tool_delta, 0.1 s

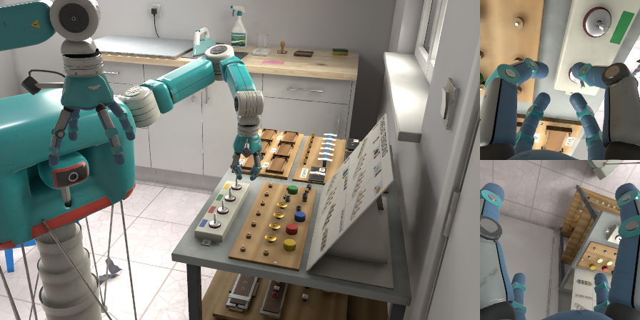R -245 293 679, 0 100 0, 67 0 75, 126, tips 0 -73 123, 72 0 123, 0 72 123, -72 0 123. L 28 566 1125, -1 100 0, -75 -1 -67, 37, tips 0 25 123, 25 0 123, 0 -25 123, -25 0 123. Base. Camera 1450, 1 42 91, 100 -2 0

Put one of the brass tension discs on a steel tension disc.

R499500500 L551487506500500503501t500500500i501500500m500500500r499500500 B500500500
